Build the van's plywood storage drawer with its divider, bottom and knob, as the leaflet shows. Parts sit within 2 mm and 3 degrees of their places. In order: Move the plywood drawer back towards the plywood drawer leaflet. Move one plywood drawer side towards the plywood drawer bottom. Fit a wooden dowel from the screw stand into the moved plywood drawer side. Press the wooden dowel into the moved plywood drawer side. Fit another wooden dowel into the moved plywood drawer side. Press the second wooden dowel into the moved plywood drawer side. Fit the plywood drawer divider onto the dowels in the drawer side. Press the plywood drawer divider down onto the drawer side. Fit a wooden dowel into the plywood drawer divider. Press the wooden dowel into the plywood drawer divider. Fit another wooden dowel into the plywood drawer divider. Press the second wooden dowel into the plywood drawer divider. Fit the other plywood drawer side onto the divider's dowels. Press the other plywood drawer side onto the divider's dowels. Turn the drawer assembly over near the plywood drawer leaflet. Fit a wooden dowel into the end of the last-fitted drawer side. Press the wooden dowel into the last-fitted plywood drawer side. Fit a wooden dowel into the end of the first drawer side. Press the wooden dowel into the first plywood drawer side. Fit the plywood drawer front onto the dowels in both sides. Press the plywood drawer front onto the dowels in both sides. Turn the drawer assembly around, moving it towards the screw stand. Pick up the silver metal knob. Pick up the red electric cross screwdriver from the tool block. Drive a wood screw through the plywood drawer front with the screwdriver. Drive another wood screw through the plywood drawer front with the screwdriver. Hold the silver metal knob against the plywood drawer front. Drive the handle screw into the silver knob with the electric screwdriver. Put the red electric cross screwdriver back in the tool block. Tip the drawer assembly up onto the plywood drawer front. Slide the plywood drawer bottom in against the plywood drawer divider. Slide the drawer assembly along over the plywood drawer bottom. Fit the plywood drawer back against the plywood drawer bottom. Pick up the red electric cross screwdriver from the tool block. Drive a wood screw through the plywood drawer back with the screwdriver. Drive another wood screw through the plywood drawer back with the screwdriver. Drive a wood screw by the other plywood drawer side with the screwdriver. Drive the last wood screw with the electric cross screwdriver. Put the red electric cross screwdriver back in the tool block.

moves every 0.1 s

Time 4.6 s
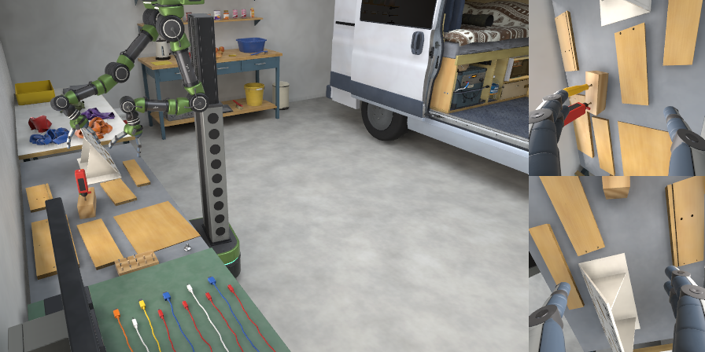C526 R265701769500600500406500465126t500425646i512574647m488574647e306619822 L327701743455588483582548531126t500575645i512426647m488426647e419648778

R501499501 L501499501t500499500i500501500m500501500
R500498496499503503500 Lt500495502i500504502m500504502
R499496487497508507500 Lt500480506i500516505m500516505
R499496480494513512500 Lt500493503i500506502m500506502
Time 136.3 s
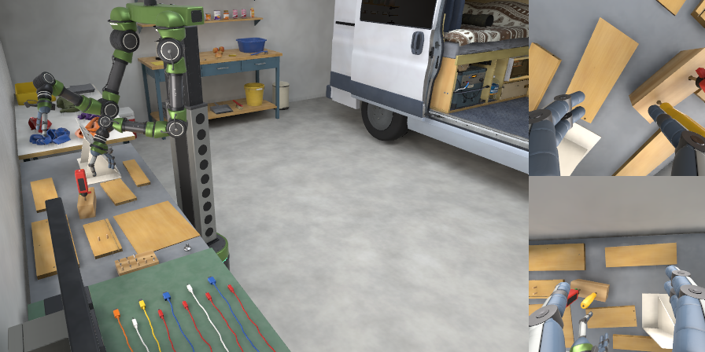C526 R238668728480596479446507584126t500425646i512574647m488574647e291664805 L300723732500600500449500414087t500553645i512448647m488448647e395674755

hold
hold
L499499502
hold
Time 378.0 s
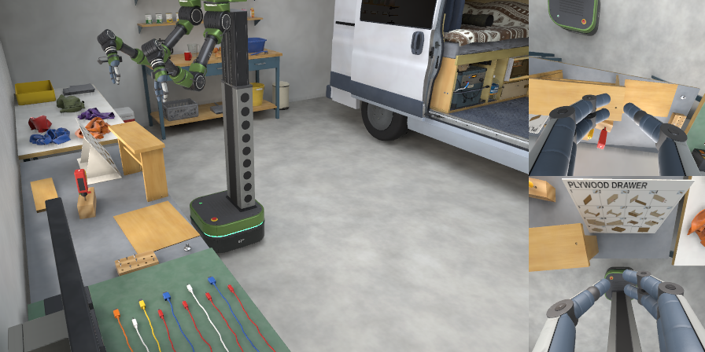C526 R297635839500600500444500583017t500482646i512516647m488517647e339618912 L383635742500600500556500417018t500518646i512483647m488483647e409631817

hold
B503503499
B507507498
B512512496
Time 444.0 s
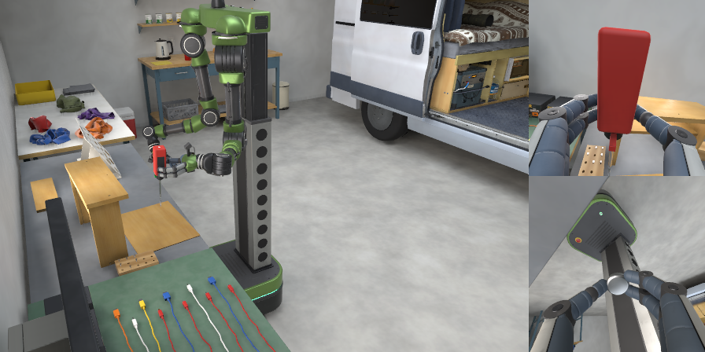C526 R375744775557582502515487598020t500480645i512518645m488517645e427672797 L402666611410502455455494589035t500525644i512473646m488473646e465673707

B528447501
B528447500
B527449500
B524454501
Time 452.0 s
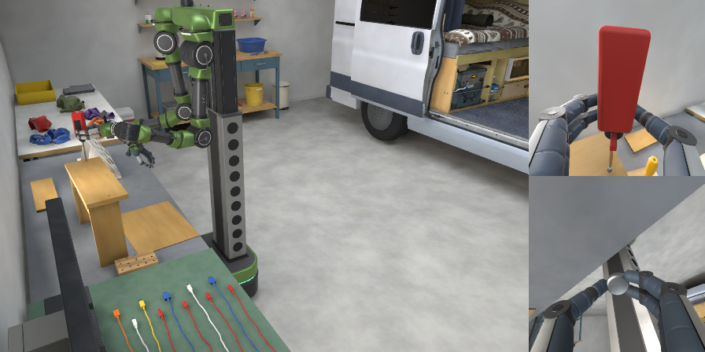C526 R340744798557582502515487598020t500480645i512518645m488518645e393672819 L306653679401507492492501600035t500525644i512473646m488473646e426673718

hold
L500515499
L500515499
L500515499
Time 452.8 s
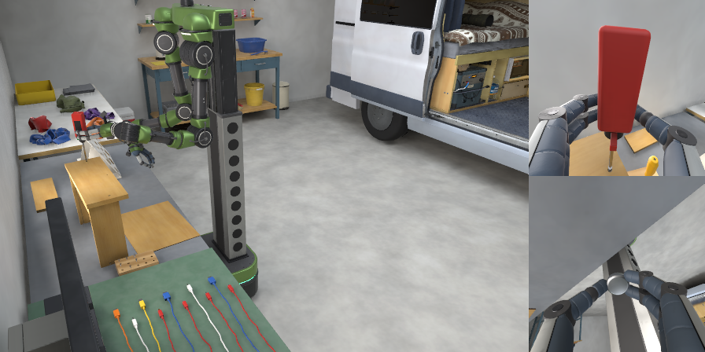C526 R340744798557582502515487598020t500480645i512518645m488518645e393672819 L306654679401507492492501600035t500525644i512473646m488473646e426674718

L500515500
L500515500
L500516500
hold
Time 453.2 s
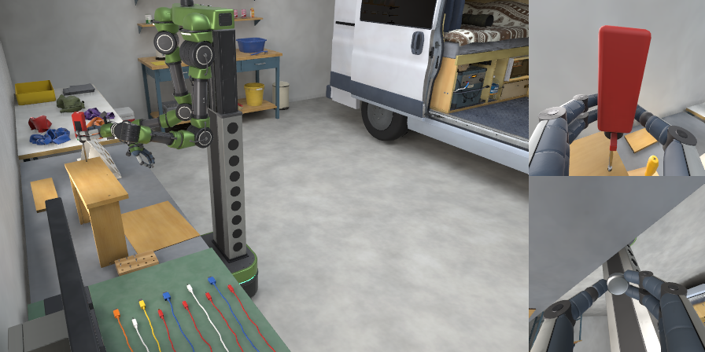C526 R340744798557582502515487598020t500480645i512518645m488518645e393672819 L306654679401507492492501600035t500525644i512473646m488473646e427674719

hold
L499516499
hold
hold
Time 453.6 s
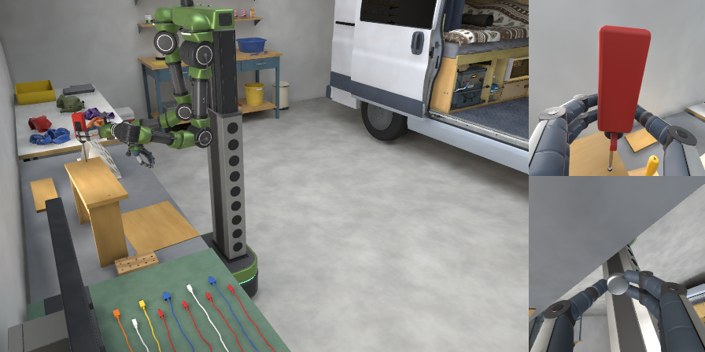C526 R340744798557582502515487598020t500480645i512518645m488518645e393672819 L306655679401507492492501600035t500525644i512473646m488473646e427674719

hold
hold
L500514499
hold
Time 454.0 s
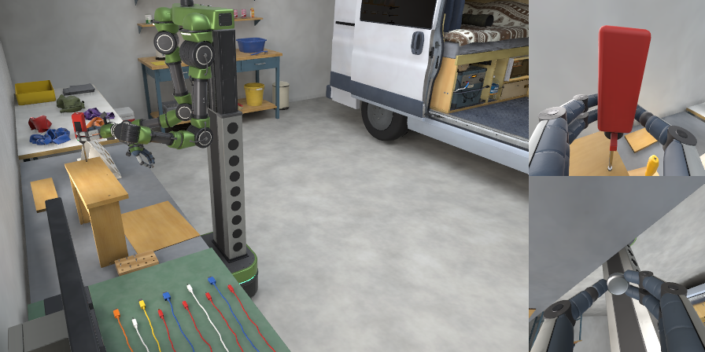C526 R340744798557582502515487598020t500480645i512518645m488518645e393672819 L306655679401507492492501600035t500525644i512473646m488473646e427674719

L500513499
L500512500
hold
L500512500
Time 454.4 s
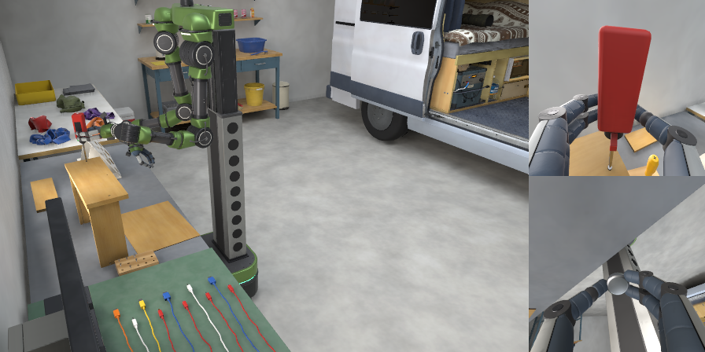C526 R340744798557582502515487598020t500480645i512518645m488518645e393672819 L306655679401508492492500600035t500525644i512473646m488473646e427674719

hold
L500513499
hold
hold
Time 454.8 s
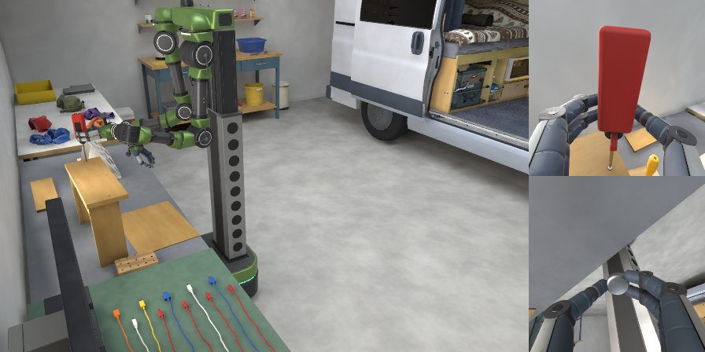C526 R340744798557582502515487598020t500480645i512518645m488518645e393672819 L306656679401507492492501600035t500525644i512473646m488473646e427674719

L500513500
hold
L500513500
L500514500
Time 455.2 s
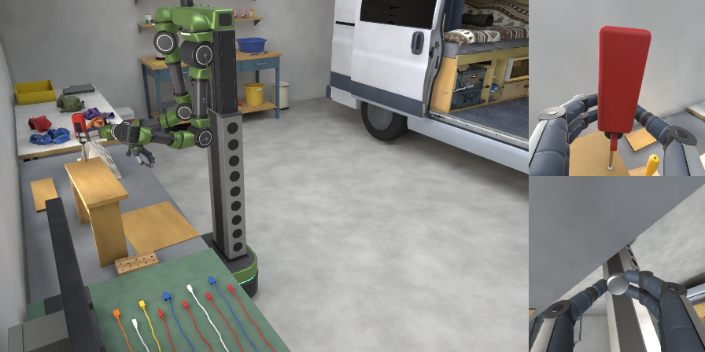C526 R340744798557582502515487598020t500480645i512518645m488518645e393672819 L306656679401507492492501600035t500525644i512473646m488473646e427674719

hold
hold
hold
hold
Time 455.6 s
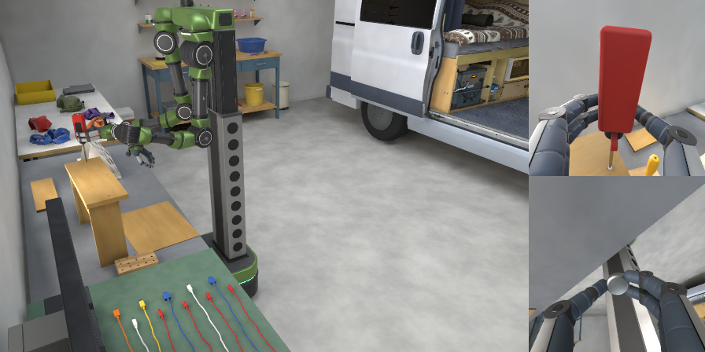C526 R340744798557582502515487598020t500480645i512518645m488518645e393672819 L306656679401507491491501600035t500525644i512473646m488473646e427674719

hold
hold
hold
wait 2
L500507499
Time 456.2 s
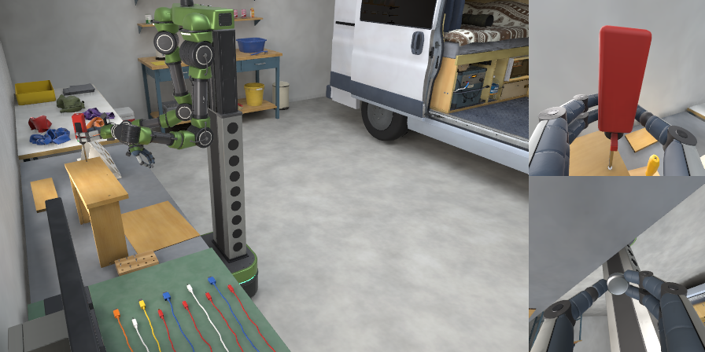C526 R340744798557582502515487598020t500480645i512518645m488518645e393672819 L306656679401507491491501600035t500525644i512473646m488473646e427674719

L500501499
L500495499
L500489499
L501485496
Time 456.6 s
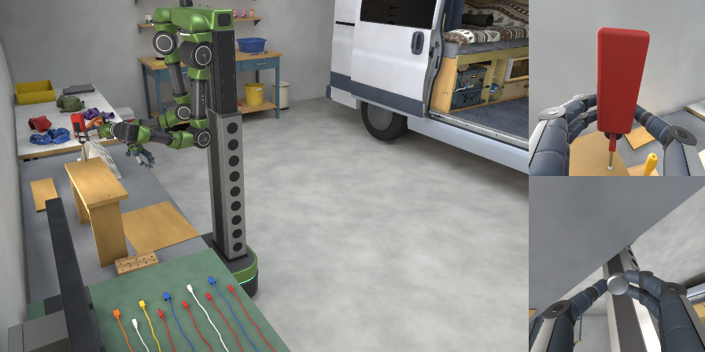C526 R340745798557582502515487598020t500480645i512518645m488518645e393672819 L306654678401510493493500600035t500525644i512473646m488473646e426674718

L502483493
L503488494
L502493496
hold
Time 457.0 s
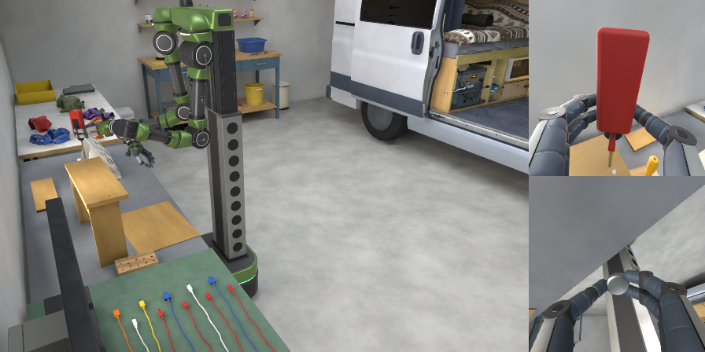C526 R340744798557582502515487598020t500480645i512518645m488518645e393672819 L306651676401510493493500600035t500525644i512473646m488473646e424673716

hold
hold
hold
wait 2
L502491501
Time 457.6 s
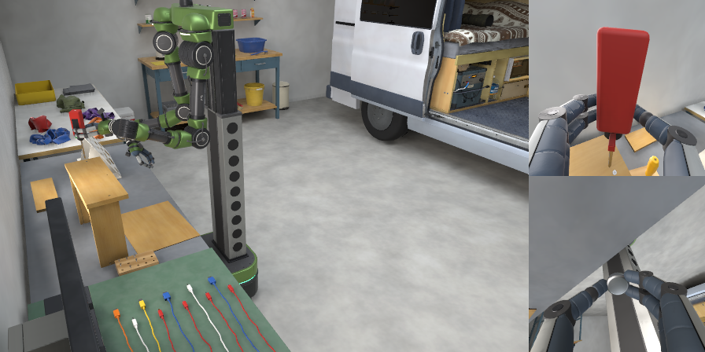C526 R340744798557582502515487598020t500480645i512518645m488518645e393672819 L306651676401510493493500600035t500525644i512473646m488473646e424673716

L503482501
L503470501
L502464501
L502466501
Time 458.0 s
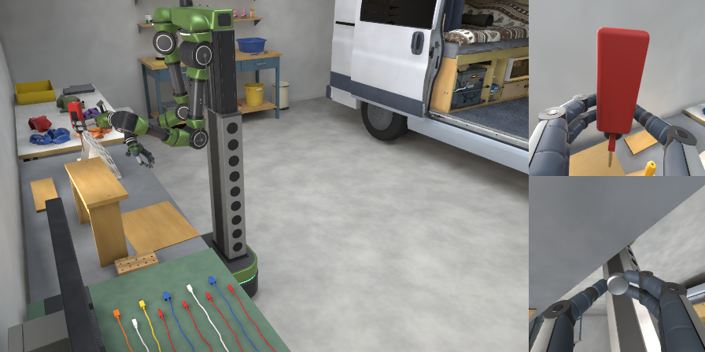C526 R340745798557582502515487598020t500480645i512518645m488518645e393672819 L306642676401510493493500600035t500525644i512473646m488473646e422673714

L501473501500501501500
L501483501
L501491501
hold
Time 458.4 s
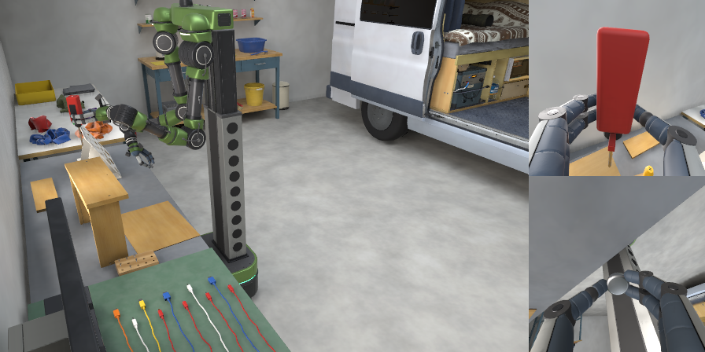C526 R340745798557582502515487598020t500480645i512518645m488518645e393672819 L306635676401509494494500600035t500525644i512473646m488473646e419672712

hold
hold
hold
B499506500
B497517500
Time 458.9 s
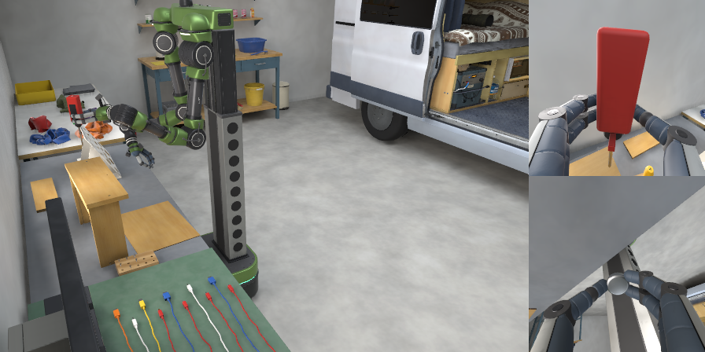C526 R340745797557582502515487598020t500480645i512518645m488518645e394672819 L307635676401509494494500600035t500525644i512473646m488473646e420672711

Lt500459476i500537483m500538483 B494529500
B492540500
B491549500
B490555500
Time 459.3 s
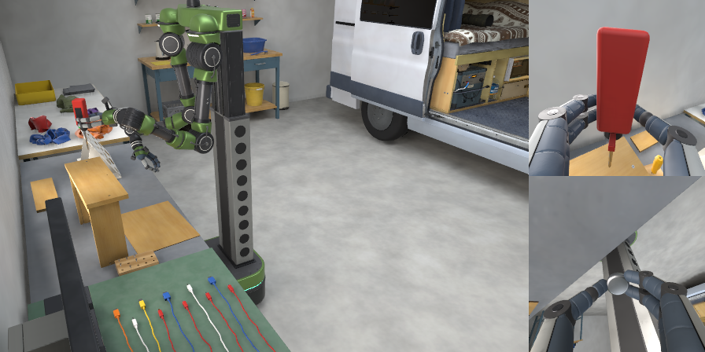C526 R353744782557582502515487598020t500480645i512518645m488518645e405672806 L320635660401509494494500600035t500525644i512473646m488473646e430673698

B489558500
B488560499
B488559499
B489556500
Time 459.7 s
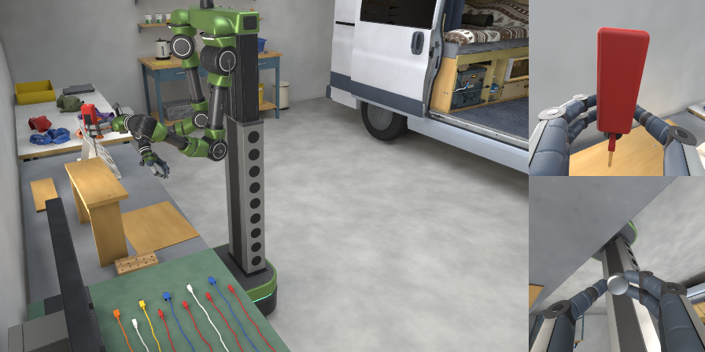C526 R370745762557582502515487598020t500480645i512518645m488518645e422672786 L336635640401509494494500600035t500525644i512473646m488473646e447673678

B491550500
B492542500
B494532500
B496522500
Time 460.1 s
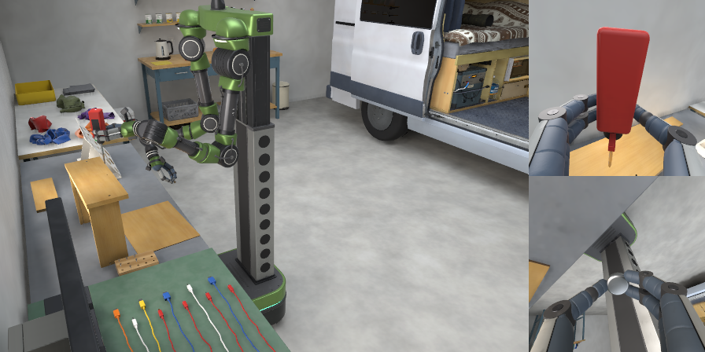C526 R382744747557582503515487598020t500480645i512518645m488518645e434672771 L348635626401509494494499600035t500525644i512473646m488473646e460672663

B498510500
hold
hold
hold
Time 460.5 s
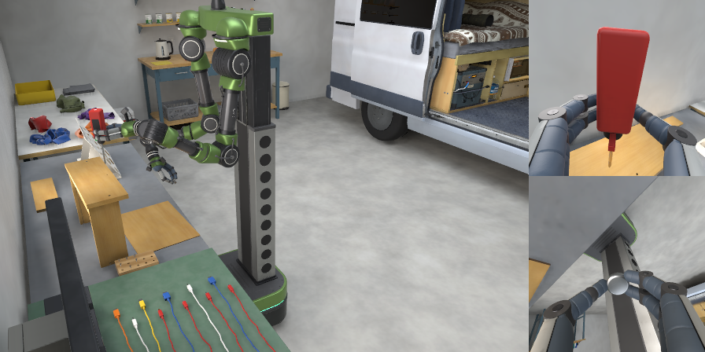C526 R382745747557582502515487598020t500480645i512518645m488518645e435672769 L348635626401509494494500600035t500525644i512473646m488473646e461672661

hold
hold
hold
hold
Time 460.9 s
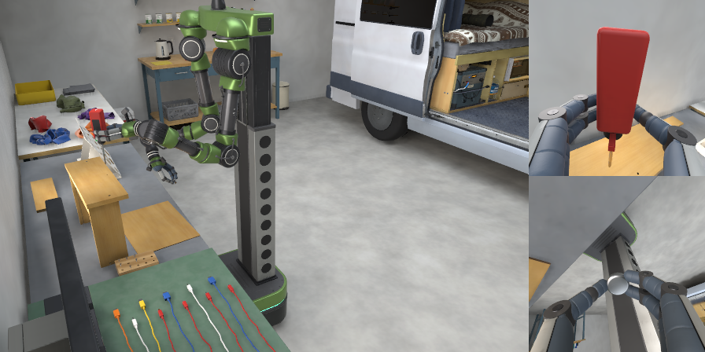C526 R382745747557582502515487598020t500480645i512518645m488518645e436672769 L349635625401509494494500600035t500525644i512473646m488473646e461673661

hold
hold
L506499492
L513500479
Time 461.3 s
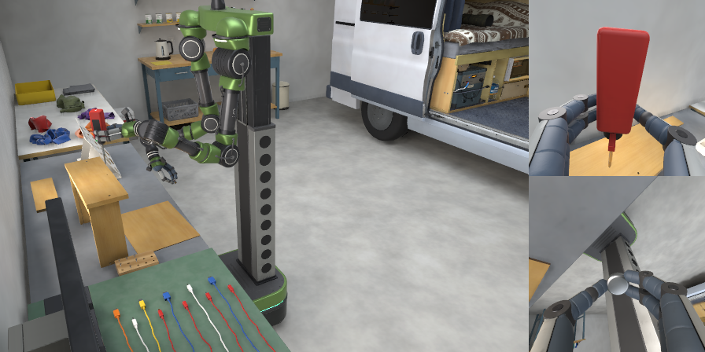C526 R382745747557582502515487598020t500480645i512518645m488518645e436672769 L349635624401509494494500600035t500525644i512473646m488473646e461672661

L522502462
L528506450
L532513443
L533520440
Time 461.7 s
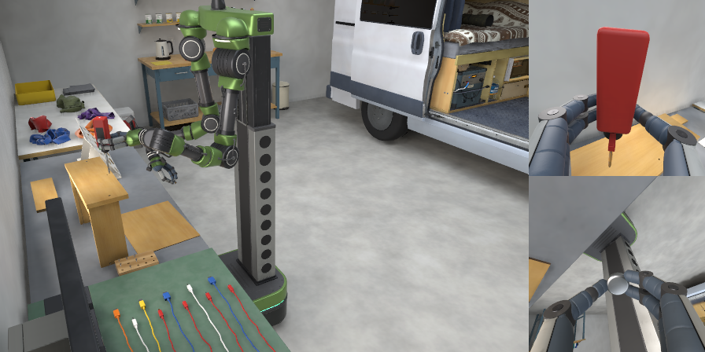C526 R382745747557582502515487598020t500480645i512518645m488518645e436672769 L359639607401509495495500600035t500525644i512473646m488473646e461672656

L532531442t500460477
L529539446
L526549452
L522555459
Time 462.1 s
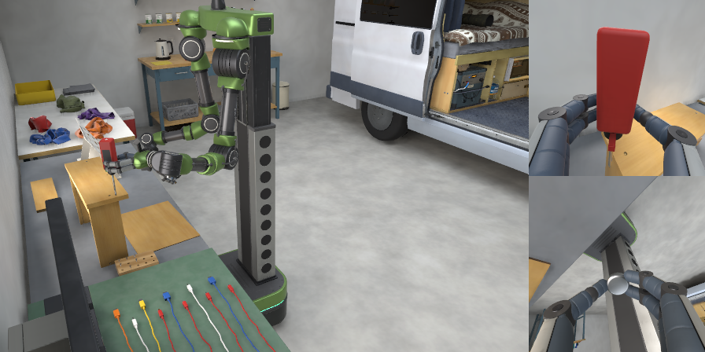C526 R382745747557582502515487598020t500480645i512518645m488518645e436672769 L369653587401509495495500600035t500525644i512473646m488473646e461670649

L517563469
L511568478
L505571490
L500572501499499499500
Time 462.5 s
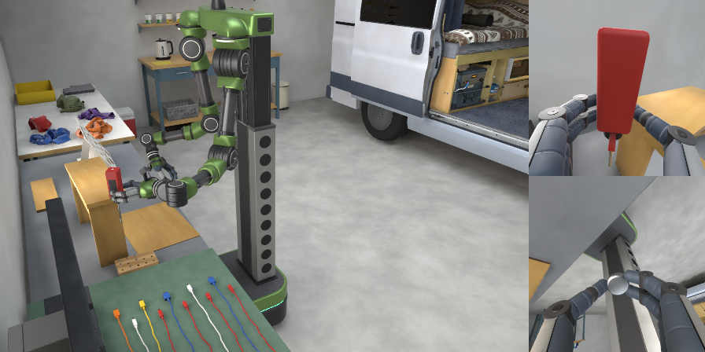C526 R382745747557582502515487598020t500480645i512518645m488518645e436672769 L372678580400508495495499600035t500525644i512473646m488473646e462669645

L493569513
L489564522
L489554523
L492545518
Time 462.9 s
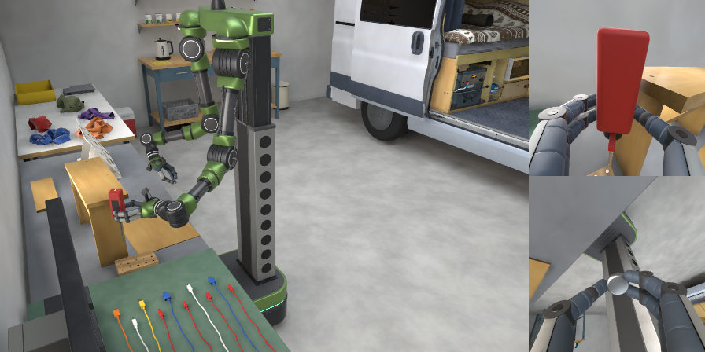C526 R382745747557582502515487598020t500480645i512518645m488518645e436672769 L368700586401508494494500600035t500525644i512473646m488473646e461670646

L496537510
L499533505
L500528502
L500523501
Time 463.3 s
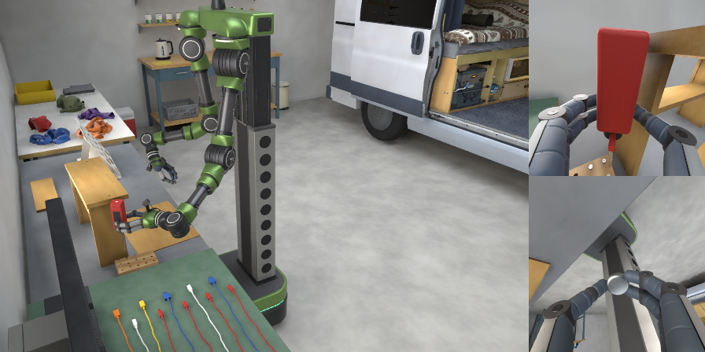C526 R382745747557582502515487598020t500480645i512518645m488518645e436672769 L367712588401509494494500600035t500525644i512473646m488473646e459669643

L500515501
hold
L501502501
L501499501
hold
